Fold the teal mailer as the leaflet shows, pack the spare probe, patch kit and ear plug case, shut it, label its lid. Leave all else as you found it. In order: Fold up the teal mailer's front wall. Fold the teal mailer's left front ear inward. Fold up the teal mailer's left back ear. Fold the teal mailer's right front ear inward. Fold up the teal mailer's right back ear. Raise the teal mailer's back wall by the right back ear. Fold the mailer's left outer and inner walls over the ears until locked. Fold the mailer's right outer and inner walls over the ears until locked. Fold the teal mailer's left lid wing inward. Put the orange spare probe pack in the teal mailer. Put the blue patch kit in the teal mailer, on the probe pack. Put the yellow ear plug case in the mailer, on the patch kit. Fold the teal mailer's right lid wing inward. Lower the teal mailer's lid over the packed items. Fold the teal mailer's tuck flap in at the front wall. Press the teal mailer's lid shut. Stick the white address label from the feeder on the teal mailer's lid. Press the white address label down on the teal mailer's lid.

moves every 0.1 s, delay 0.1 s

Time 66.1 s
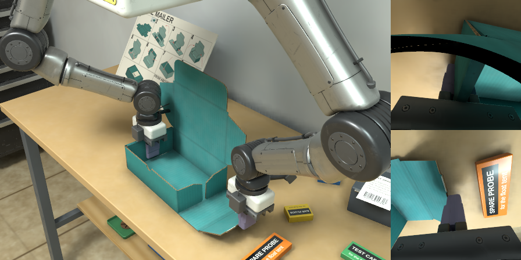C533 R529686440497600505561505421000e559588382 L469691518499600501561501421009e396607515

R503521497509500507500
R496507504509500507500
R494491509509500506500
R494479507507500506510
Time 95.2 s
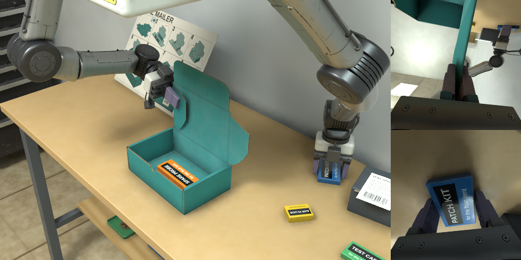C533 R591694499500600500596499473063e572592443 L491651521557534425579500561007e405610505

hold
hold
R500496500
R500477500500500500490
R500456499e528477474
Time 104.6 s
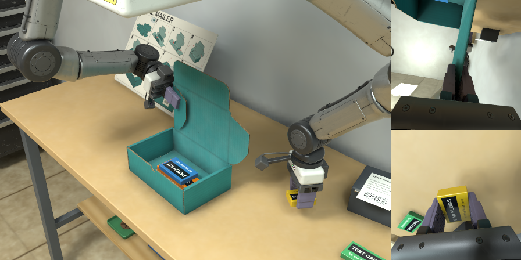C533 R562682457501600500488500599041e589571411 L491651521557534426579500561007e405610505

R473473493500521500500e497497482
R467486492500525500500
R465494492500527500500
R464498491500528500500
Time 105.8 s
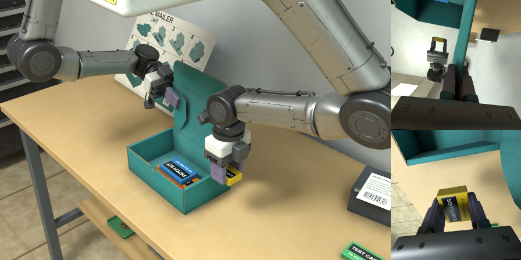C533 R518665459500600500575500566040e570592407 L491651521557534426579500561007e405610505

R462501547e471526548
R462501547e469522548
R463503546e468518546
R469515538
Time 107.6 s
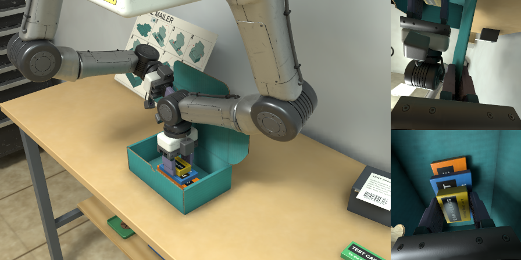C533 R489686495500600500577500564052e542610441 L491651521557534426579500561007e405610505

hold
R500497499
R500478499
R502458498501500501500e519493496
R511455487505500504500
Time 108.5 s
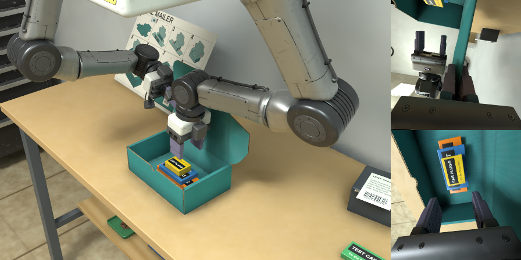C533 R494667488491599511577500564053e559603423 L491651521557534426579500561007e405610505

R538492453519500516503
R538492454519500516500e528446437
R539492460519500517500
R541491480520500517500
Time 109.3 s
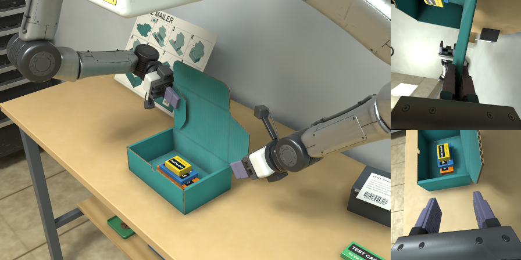C533 R531658463449560562577500564056e585567393 L491651521557534426579500561007e405610505

R533491536516500514500
R510494533510500509500
R488498527
R480500511
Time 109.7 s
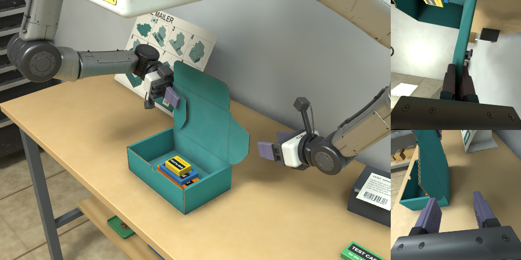C533 R543655479440535572577500564056e590569407 L491651521557534425579500561007e405610505

R484500496
R484500486
R481500484
R479500487
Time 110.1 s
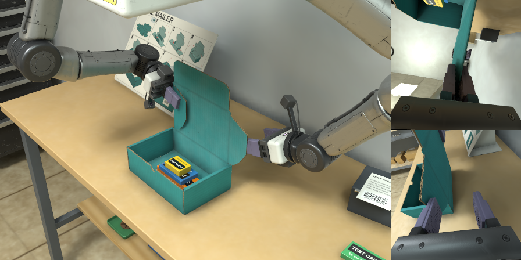C533 R537655480440534572577500564056e587572406 L491651521557534425579500561007e405610505

R479500492
R480500497500499500500
R481500502
R483500508
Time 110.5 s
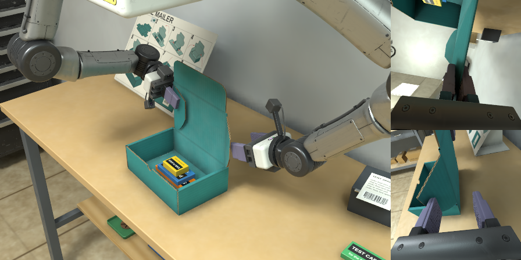C533 R527655476440534572577500564056e584574402 L490651520556534425580500560008e405610505

R486500512
R489500516
R490499517500500500497
R489499515
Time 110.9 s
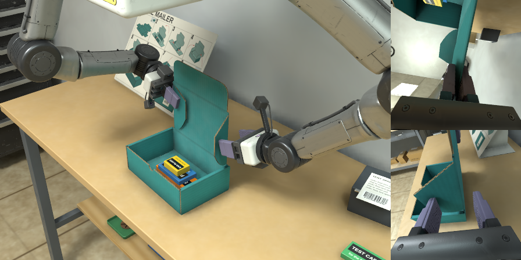C533 R521655480439534572576500565057e582578404 L491651521557534425579500561007e405610505

R487499512
R486500509500501500492
R489500510500501500481
R492500511
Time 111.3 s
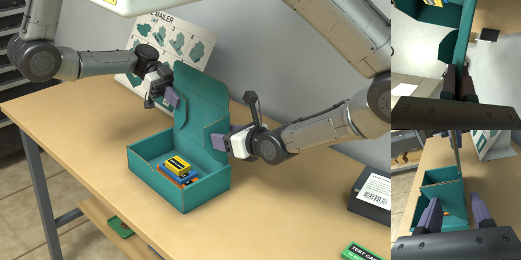C533 R517655485439534572576500565050e580582406 L491651521557534426579500561007e405610505

R495500512500500500484
R496501510
R498500509500500500482
R501500508
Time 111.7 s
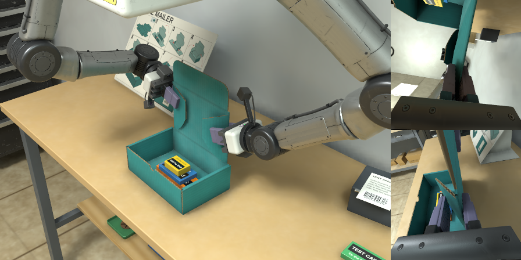C533 R514655490440534572577500564022e579584409 L490651521557534425579500561007e405610505

R502500506500500500493
R502500504500500500490
R501500503
hold
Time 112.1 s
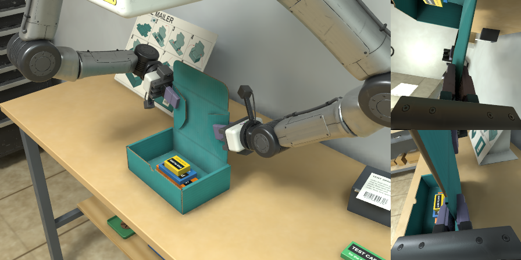C533 R514655492440534572577500564008e579584411 L490651521557534425579500561007e405610505

hold
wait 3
R500500502500501500510
R500500502500501500509
hold
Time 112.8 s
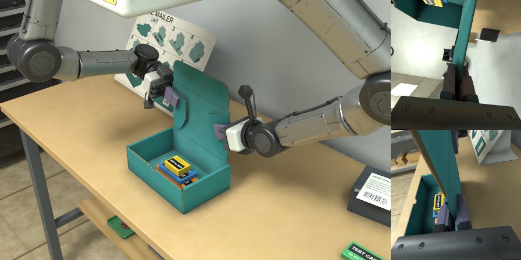C533 R514655492439534572576500565007e580584411 L490651521558534426579500561007e405610505

hold
hold
hold
R501501499500500500513
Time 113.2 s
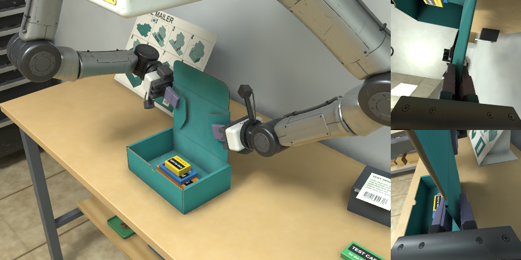C533 R514654493440534572577500564016e579584411 L491651521558534426579500561007e405610505

R501501496
R501500492499500500527
R502500488
R505500486500500500527
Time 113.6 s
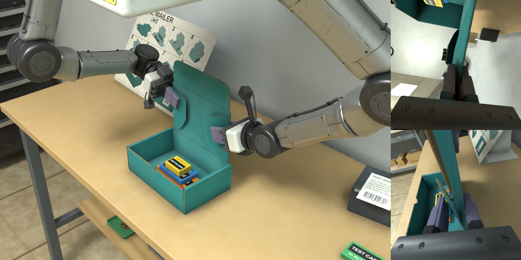C533 R514655491439534572576500564028e580584410 L491651521558534426579500561007e405610505

R509500484
R513500483500500500522
R520500482
R522500482e510485494
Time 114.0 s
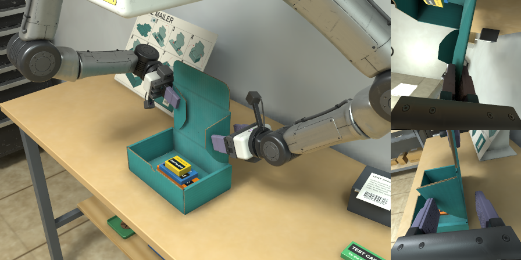C533 R519655483439534572577500564067e581580406 L491651521558534426579500561007e405610505

R515500489e507489497
R505500496e502496499
hold
hold
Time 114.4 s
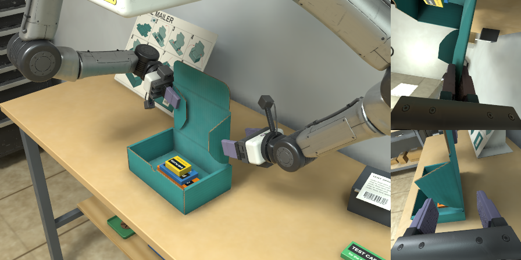C533 R524654479439534572576500564068e584576404 L491651521557534426579500561007e405610505

R496498496494502493503 L497501498503500497500
R492495491488502486507 L495501495506500494500
R490492487486502483500 L491502492509500491500
R491492489486502483510 L489503491511500488500
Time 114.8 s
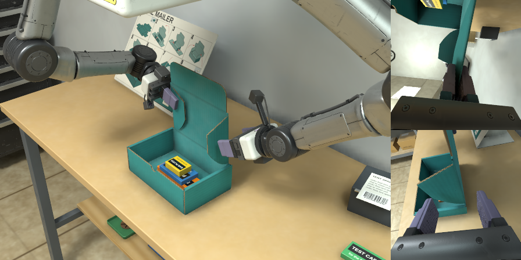C533 R523654478445547569578498563068e583575399 L490651520559534427579494561007e403609503

R491492488486502484500 L487505489512500486500
R492492488486502484504 L487507489513500485500
R493492488486502483500 L488508490513500485500
R493492488486503483503 L489509490513500486500e493492483
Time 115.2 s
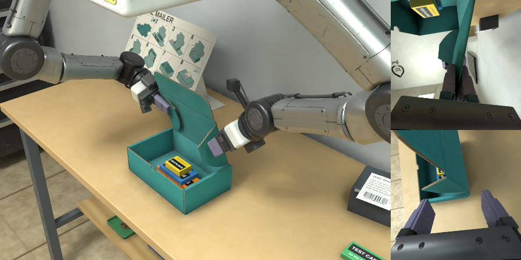C533 R518649472464575556578492562082e573577385 L484653515567532433574464557007e398605497

R493492489486503484500 L489511491514500486500e496493484
R493492489486502484504 L489512491514500486500
R493491489486502483500 L491513492514500486500
R492491489486502484503 L492513493513499486500
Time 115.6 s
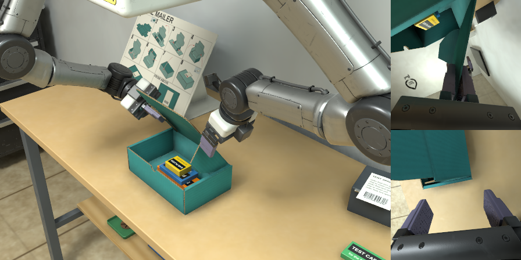C533 R515646467486591539577486562089e567582383 L479657511574529439563439548007e395601491

R491491490486502484500 L493512494512499488500
R489491494487502485500 L495510496510500491500
R481493504489502487500 L497508498507500494500
R475495516491501490500 L499505499504500497500
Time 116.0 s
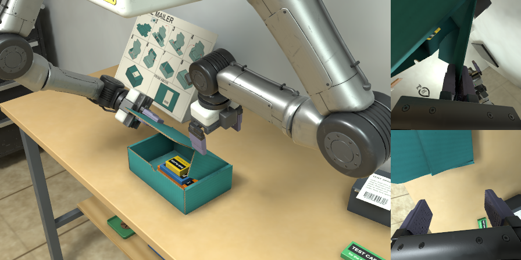C533 R511641463509598520576481562092e560592389 L476661508579524443551422537007e394600488

R469497529495501494500 L500503500502500499500
R466499537498500498500
R465500540 L500501501
R465500540
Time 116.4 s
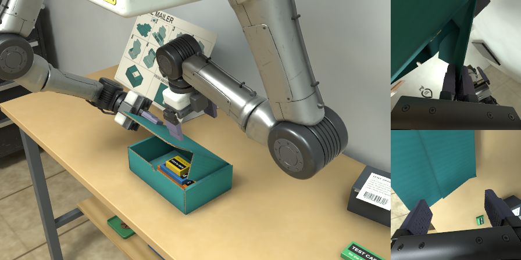C533 R498640476516598513575479563092e546607408 L476662508579523444549420535007e395600488

R465500540e467515546
R467501537
R476507519 L500502501501499500500
R485514500 L500502500501499499500
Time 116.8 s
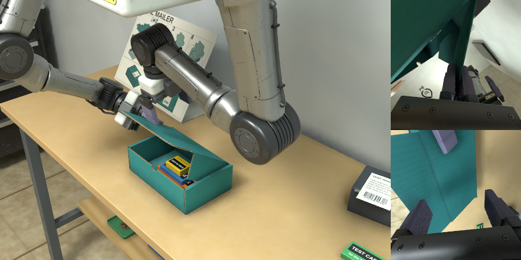C533 R485640492516598513575479563092e531614427 L476662508579524444549420535007e395600488

R492518491 L500502499
R494517493
R496519496 L500501500501500500500
R497522496 L500501500501500499500
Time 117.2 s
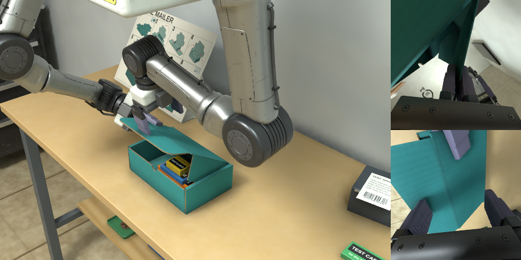C533 R480647491516598513575479563091e528615426 L476662508580523444548419534007e395600487

R497522496
R497521496
R499521498500500499503 L500499500499500500500
R503520501 L500500500499499499500
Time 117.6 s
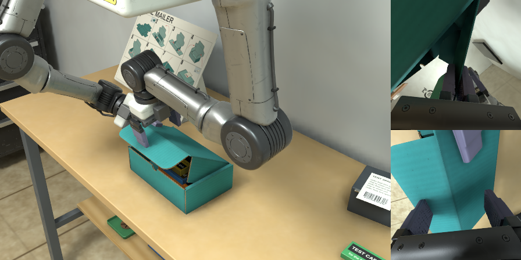C533 R478656490515598513575480563091e527615424 L475663508580524445547417532008e395600487

R507517504 L500500500499499499500
R509515506
R510513507 L500499500499500500500
R510512507 L499500499500500499500
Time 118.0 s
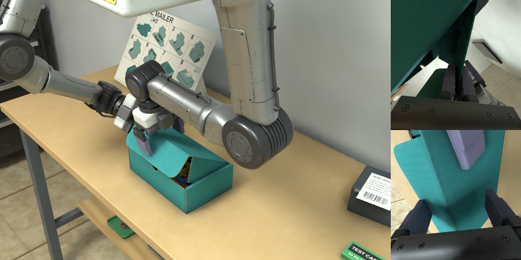C533 R480662491515598513575480563094e528615425 L475663508580523445545417532007e395600487

R510510507 L499501499501500498500
R510508507e507499506 L499501499
R509506506 L498501499500500499500
R507506505 L498502499501501498500
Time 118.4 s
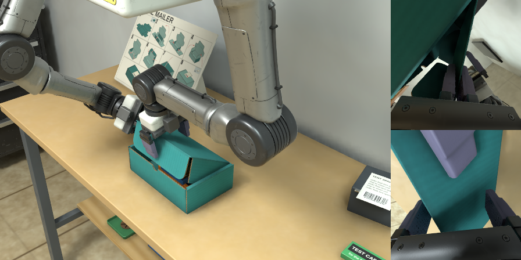C533 R483666494515598513575480563094e530615426 L475664508581522446543415531007e396600487

R504506503 L497503498502501497500
R503507501 L497504498503501496500
R502507500 L497505498503500496500
R501507499 L498505498503500496500
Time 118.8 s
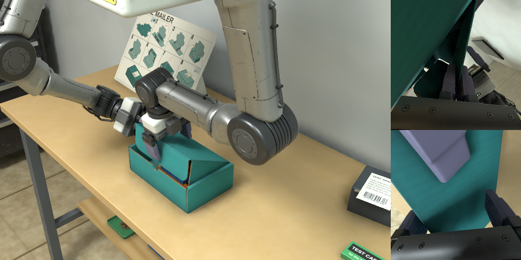C533 R484668495515598513575480563094e530614427 L475665507582520447539412527007e396601487

R500507499 L497505498503501496500
R498507497 L498505498503501496500
R492503492 L498504498503501497500
R487498488 L498503499
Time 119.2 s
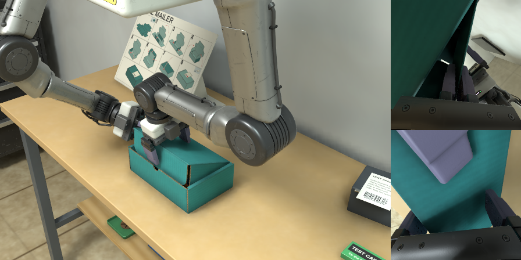C533 R483671494516598513575480563094e529615427 L474667507584517448533408523007e397601487

R487495488
R489496491
R494498495
hold
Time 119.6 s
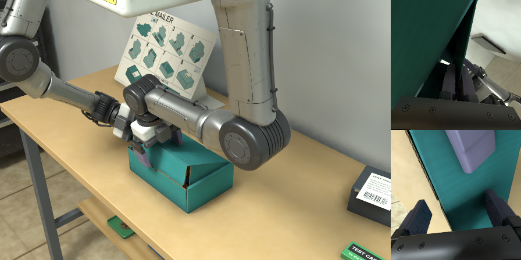C533 R478670489516598513575479563094e526615424 L474667506583516447532408522007e397601487

hold
hold
L500500500500500500500
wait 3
L500500500500500500509
R500500500
hold
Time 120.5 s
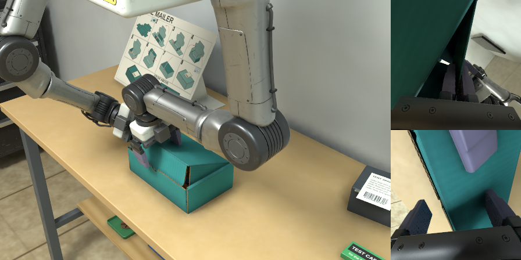C533 R478669489516598513575479563094e526615424 L474667506583516447532408522007e397601487

hold
hold
hold
L500500500500500500509
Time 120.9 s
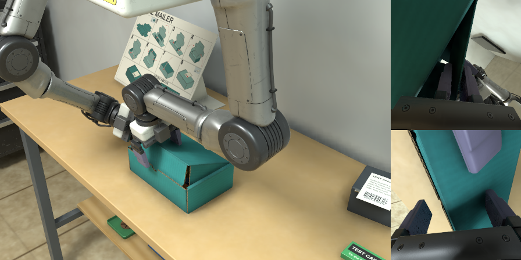C533 R478669489516598513575479563094e526615424 L474667506583516447532408522016e397601487

L498501500
L496502501501500500509
L493501503
L490499506500500500503
